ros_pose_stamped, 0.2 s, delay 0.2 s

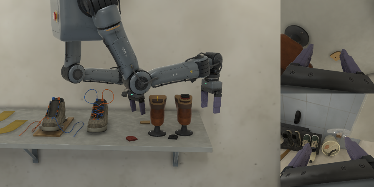R 541 -183 254, 0 0 -100, 0 100 0, 94. L 398 361 111, 17 5 -98, -31 95 0, 76. Base. Camera -279 -1551 672, 33 92 -22, 94 -34 0
right_pose: {position: {x: 0.5412, y: -0.1831, z: 0.2544}, orientation: {x: 0.000, y: 1.000, z: 0.000, w: 0.000}}
right_gripper: {position: 0.0940}
left_pose: {position: {x: 0.3980, y: 0.3615, z: 0.1107}, orientation: {x: -0.154, y: 0.984, z: 0.012, w: 0.088}}
left_gripper: {position: 0.0757}
base: {forward: 0.0000, left: 0.0000, turn_left: 0.000}

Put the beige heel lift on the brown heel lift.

right_pose: {position: {x: 0.5413, y: -0.1827, z: 0.2544}, orientation: {x: 0.000, y: 1.000, z: 0.000, w: 0.000}}
left_pose: {position: {x: 0.4456, y: 0.4366, z: 0.0565}, orientation: {x: 0.075, y: 0.990, z: -0.009, w: 0.123}}
